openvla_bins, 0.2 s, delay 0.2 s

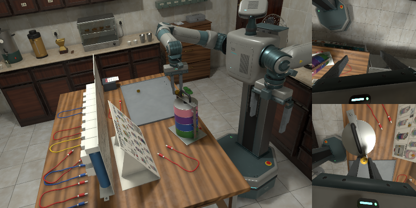R 123 -73 1325, 11 84 54, -99 15 -4, 31. L 454 69 939, 11 84 54, 49 42 -76, 128. Base. Camera 915, -11 -84 -53

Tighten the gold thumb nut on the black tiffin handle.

128 128 129 119 60 85 62 128 128 128 128 128 128 255 128 128 128
